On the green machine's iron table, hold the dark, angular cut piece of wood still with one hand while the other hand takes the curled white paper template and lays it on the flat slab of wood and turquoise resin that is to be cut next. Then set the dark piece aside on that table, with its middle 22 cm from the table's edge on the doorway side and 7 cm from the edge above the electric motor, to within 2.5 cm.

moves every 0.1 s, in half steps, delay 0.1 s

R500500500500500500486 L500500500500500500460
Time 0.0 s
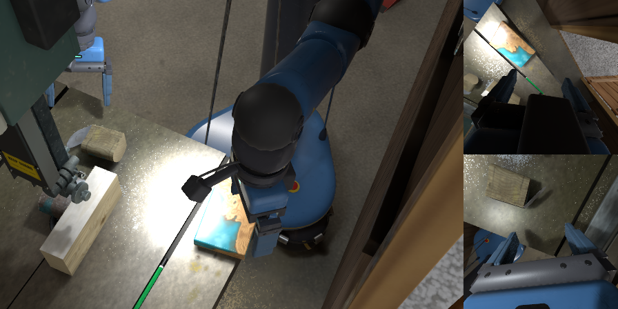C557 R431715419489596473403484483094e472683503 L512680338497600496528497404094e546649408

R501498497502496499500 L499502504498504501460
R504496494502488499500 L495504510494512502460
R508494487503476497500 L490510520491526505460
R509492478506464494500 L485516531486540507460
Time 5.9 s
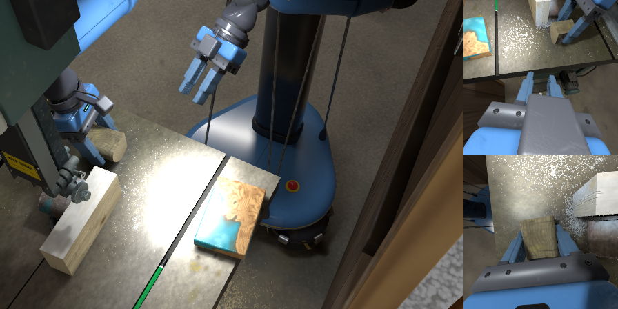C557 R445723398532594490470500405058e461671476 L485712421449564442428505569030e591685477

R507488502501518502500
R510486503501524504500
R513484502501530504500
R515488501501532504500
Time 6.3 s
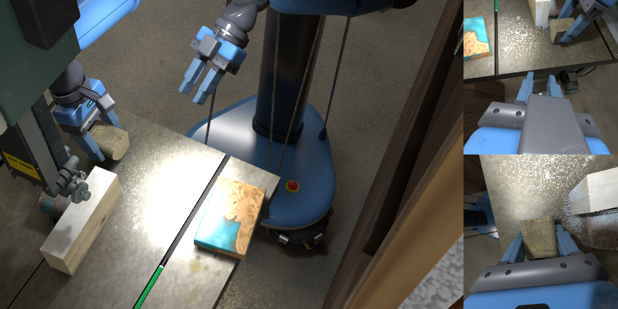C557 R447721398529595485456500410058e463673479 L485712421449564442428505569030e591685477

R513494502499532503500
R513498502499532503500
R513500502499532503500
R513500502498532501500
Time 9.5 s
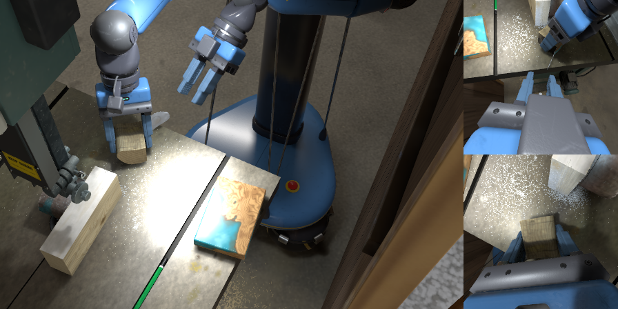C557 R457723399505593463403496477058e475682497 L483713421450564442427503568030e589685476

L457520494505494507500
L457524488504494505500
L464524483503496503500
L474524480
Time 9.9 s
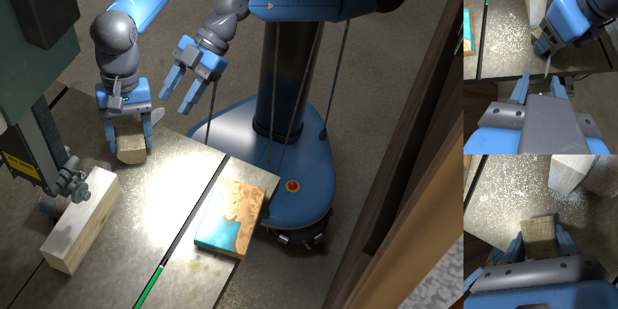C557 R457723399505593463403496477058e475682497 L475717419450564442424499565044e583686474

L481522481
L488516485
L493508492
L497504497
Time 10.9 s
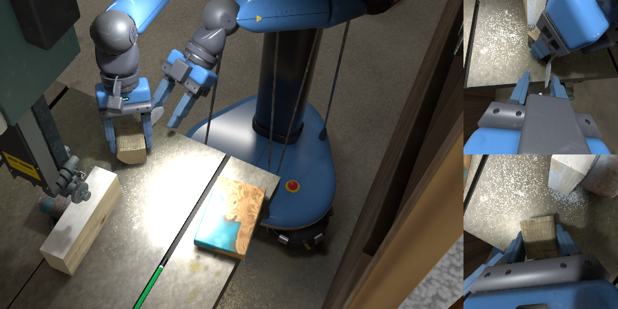C557 R457723399505593463403496477058e475682497 L471722415449564442424498565044e577686473

L500500500500500500468
hold
hold
hold
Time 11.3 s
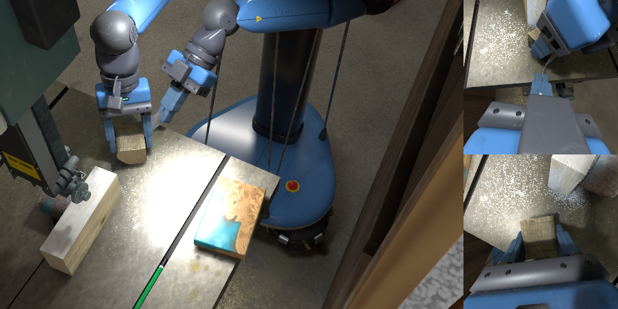C557 R457723399505593463403496477058e475682497 L471722415450564442424498565002e577686473

L503498501
L503496503
L506496506
L512492511
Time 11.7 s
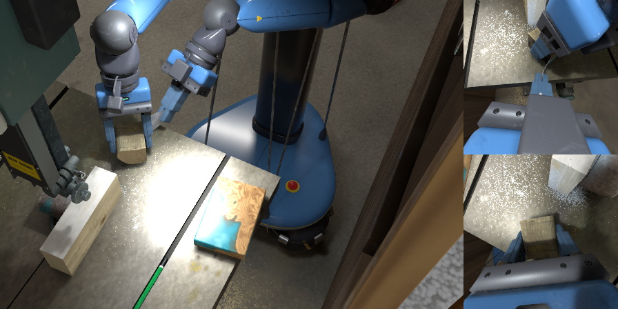C557 R457723399505593464403496478058e475682497 L471722415449564443424498565002e577686473

L518488515
L519486519
L519486519
L519486517
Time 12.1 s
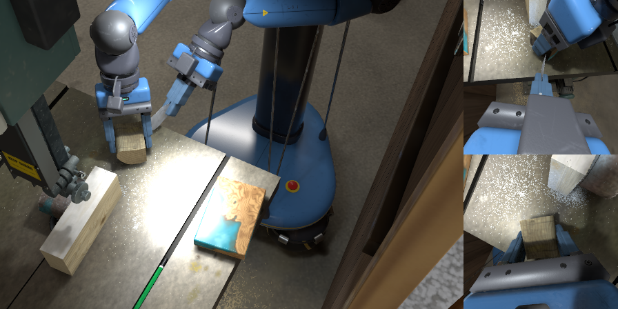C557 R457723399505593463403496477058e475682497 L474720418449564443424498565002e581686474

L518488515
L512492511
L506494506
L503496503
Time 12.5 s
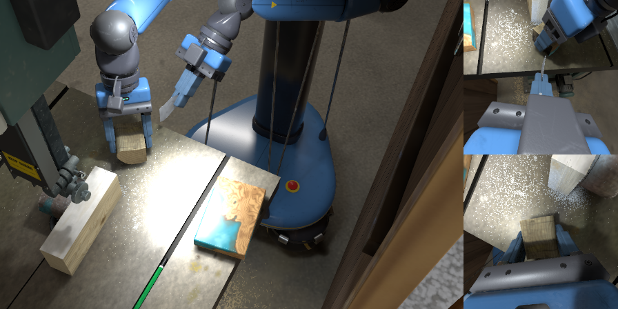C557 R457723399505593463403496477058e475682497 L478717421449564442424498565002e585685475

hold
hold
L505498490503496503500
L512496474507492508500
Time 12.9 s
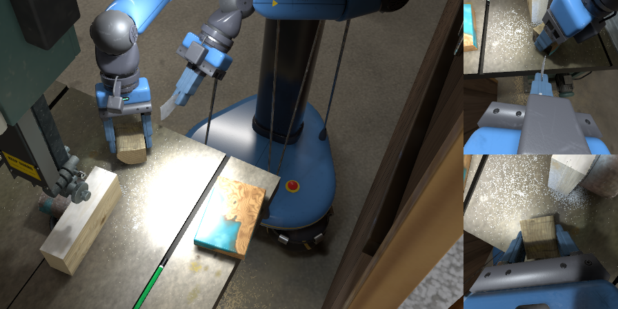C557 R457723399505593463403496477058e475682497 L479717422450564443424498565002e585685475

L522494454514484514500
L530492436519476519500
L536490423523472522500
L538488416525470523500
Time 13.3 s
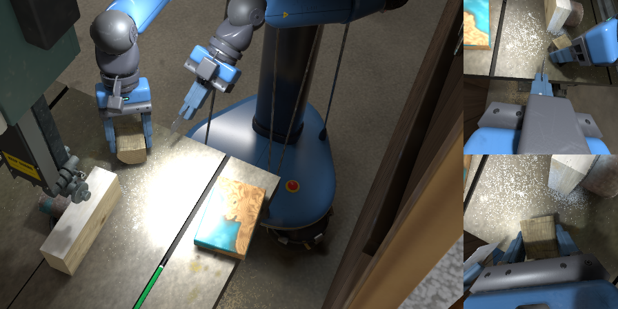C557 R457723399505593463403496477058e475682497 L484716410450566443417481552002e586685476

L539486412525470523500
L539486412523468524500
L537488414523468524500
L539488414525468523500
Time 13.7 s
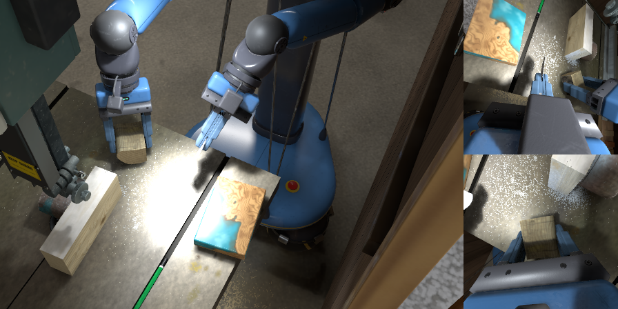C557 R457723399505593463403496477058e475682497 L493713388451567445413455523002e580686475

L540490416525468523500
L537490419523468522500
L530498434519474517500
L523506451513482512500
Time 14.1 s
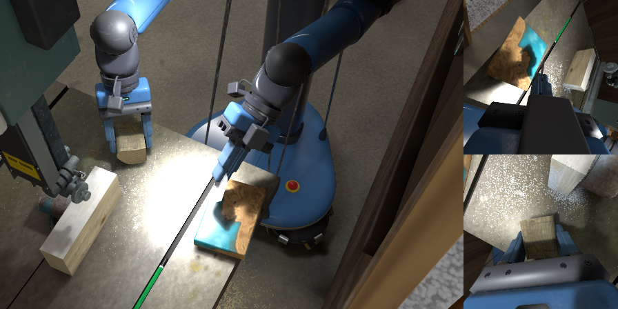C557 R457723399505593463403496477058e475682497 L501711372452569446419441497002e575685469

L513514472507488508500
L506516487503494503500
L502516499
L501512502
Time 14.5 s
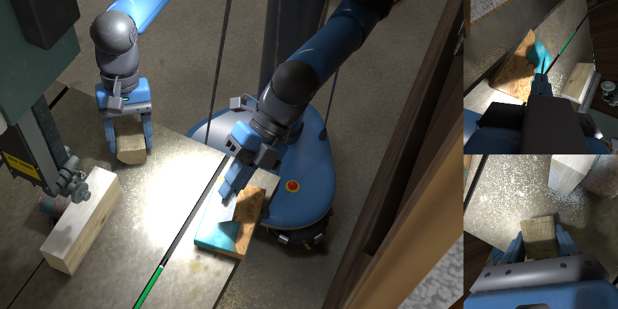C557 R457723399505593463403496477058e475682497 L503715367453570446423438488002e574685465

hold
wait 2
L500500500500500500526
hold
hold
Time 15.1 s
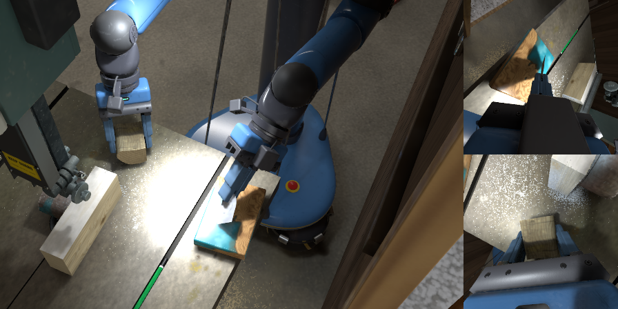C557 R457723399505593463403496477058e475682497 L503715367453570446423438488002e574685465

hold
hold
hold
L501496504
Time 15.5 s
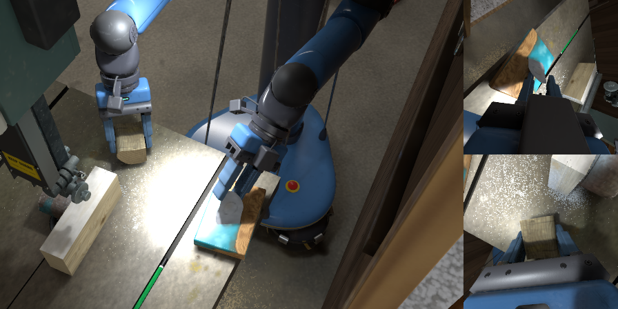C557 R457723399505593463403496477058e475682497 L503715367453570446423438488028e574685465

L503494509
L508488516
L510478522
L511468524
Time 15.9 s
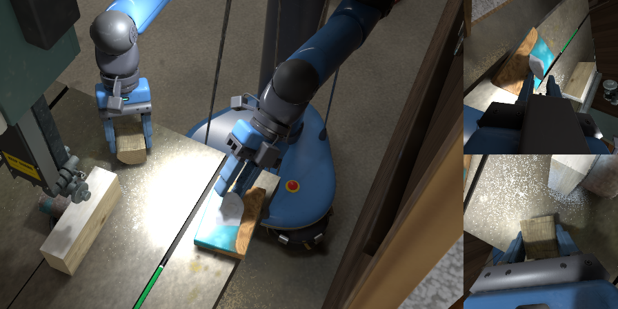C557 R457723399505593464403496477058e475682497 L504714369453570446423438488028e575685467

L510458522
L505458515
L502466506
L501480502
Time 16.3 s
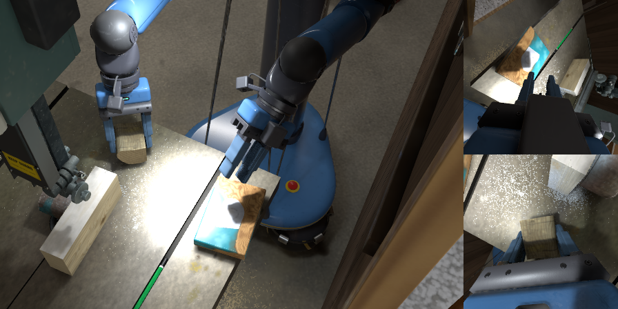C557 R457723399505593463403496477058e475682497 L506706373452569446423438488028e576686469

L500492500
L500498500
hold
hold
R502494499
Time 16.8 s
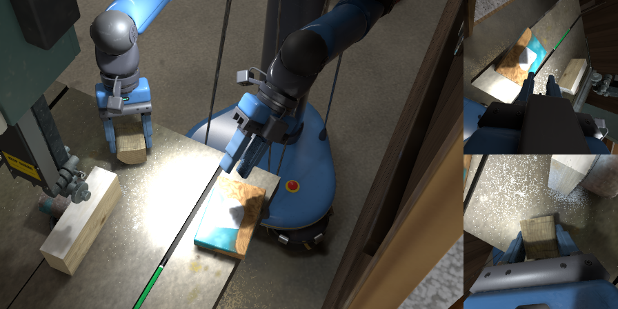C557 R457723399505593463403496477058e475682497 L506703373453570446423438488028e576685469

R506488498
R516484497
R527484492
R540486488503500497500
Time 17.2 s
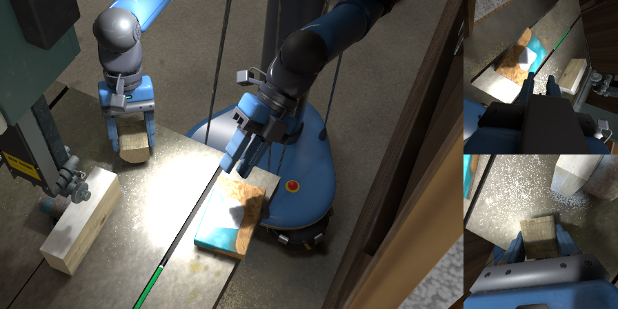C557 R459721398504593463403496478058e476682496 L506703373453570446423438488028e576685469

R550492484505500496500
R550500484503500497500
R544506486502500495500
R531512491
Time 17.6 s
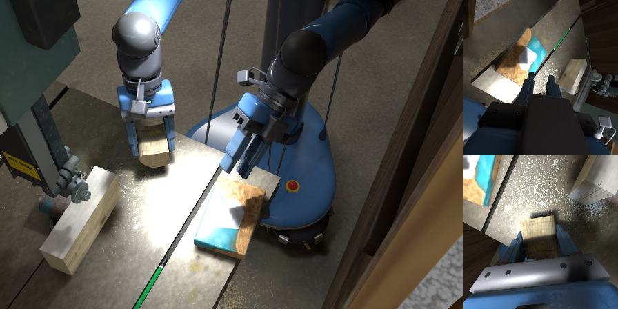C557 R470720395507594466403499478058e477681493 L506703373453570446423438488028e576685469

R519514493
R509512497500500500500
R506506498
R502504499
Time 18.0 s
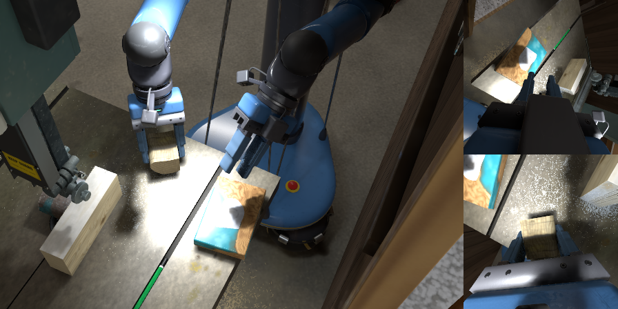C557 R474723394508594467403500478058e478681492 L506703373453570446423438488028e576685469

hold
hold
hold
R501498502500500500522
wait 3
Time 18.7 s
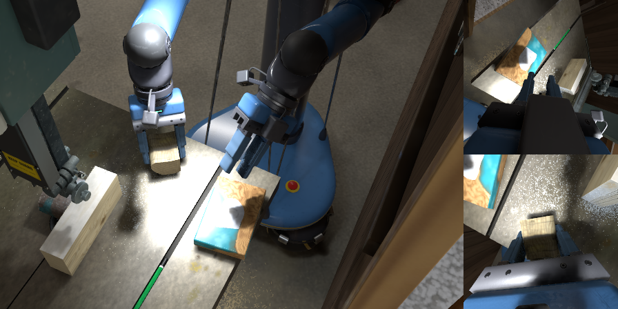C557 R474723394508594467403500478058e479681492 L506703373453570446423438488028e576685469

hold
hold
R501496502
R499488504
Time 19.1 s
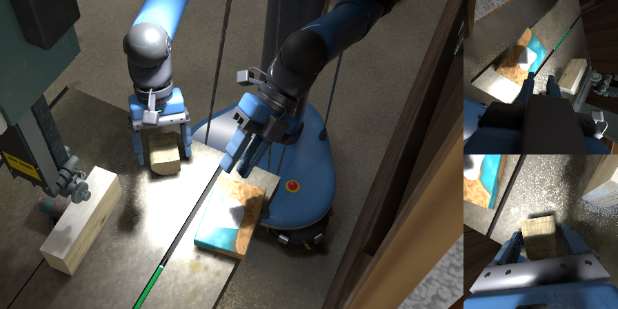C557 R474723394508594467403500478080e479681492 L506703373453570446423438488028e576685469

R497476510
R496464514
R497452520
R497446529
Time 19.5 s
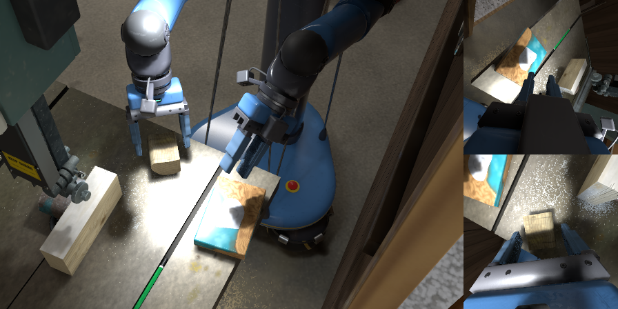C557 R473717396508594466403500478080e478681492 L506703373453570446423438488028e576685469

R497446533
R496448537
R498456535
R499472526
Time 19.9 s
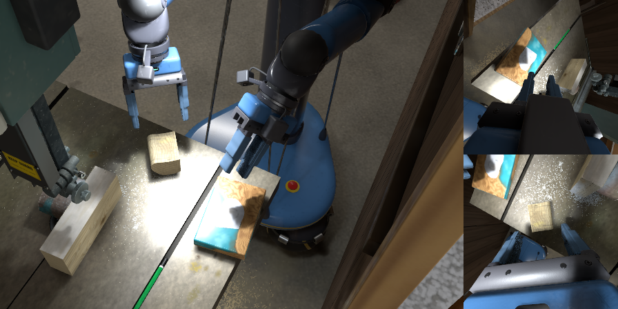C557 R472705404508594466403500478080e478682495 L506703373452569446423438488028e576685469

R500484513
R499494504
hold
R500500500
